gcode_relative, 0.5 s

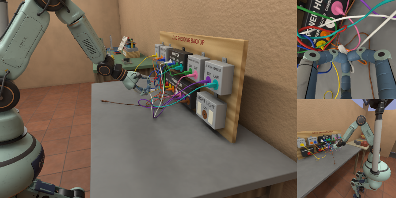R 549 179 94, 81 3 -59, -59 -3 -81, 2, tips 0 -6 130, 9 4 132, -10 4 132. Base. Camera 315 -786 424, 22 91 -35, 97 -25 -4

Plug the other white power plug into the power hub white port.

G91 G1 X51.5 Y-0.4 Z2.4 A-0.1 B0.1 C1.0 S0.0
